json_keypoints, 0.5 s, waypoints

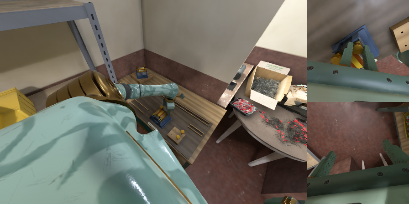R 371 -187 1086, 0 -1 -100, 0 100 -1, 110. L 397 422 925, 0 0 -100, -50 -87 0, 23. Base. Head 60 48. Camera 63 69 1548, 34 58 -74, 86 -51 0
{"right": {"points": [370.9, -186.4, 1206.1, 371.3, -252.1, 1086.5, 371.1, -122.1, 1085.8]}, "left": {"points": [397.0, 422.5, 1045.2, 386.7, 403.5, 925.2, 408.3, 440.8, 925.2]}, "base": [0.0, 0.0, 0.000], "head": [1.039, 0.835]}

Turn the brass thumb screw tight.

{"right": {"points": [370.5, -186.7, 1206.2, 370.9, -252.4, 1086.6, 370.7, -122.4, 1085.9]}, "left": {"points": [396.3, 421.3, 1045.8, 400.0, 394.8, 925.9, 393.4, 447.5, 925.8]}, "base": [-0.1, -0.2, 0.000], "head": [1.038, 0.835]}
